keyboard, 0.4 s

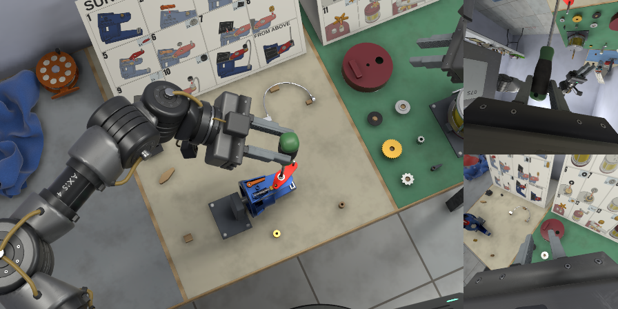R 339 1158 576, -65 71 29, 40 0 91, 30. L 74 1057 361, 92 37 -14, 15 0 99, 33. Base. Camera 1372, -1 95 31, 100 1 0

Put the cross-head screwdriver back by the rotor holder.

L> a1 r17 s2 q7 x32
